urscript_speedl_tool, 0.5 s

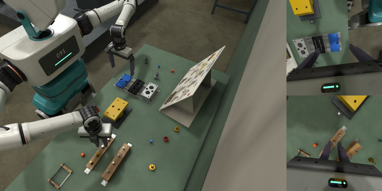R -192 817 330, 0 100 0, 100 0 -1, 28. L -120 761 774, 0 100 0, -86 0 51, 128. Base. Camera 882, 0 80 60, 100 -1 0

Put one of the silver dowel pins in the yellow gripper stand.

speedl(in_tool([0.000, -0.001, 0.057, 0.00, 0.00, 0.00]), a=5) # right
rq_move(199) # right
speedl(in_tool([0.000, 0.000, 0.000, 0.00, 0.00, 0.00]), a=5) # left
rq_move(0) # left
set_base([0.000, 0.000, 0.000])
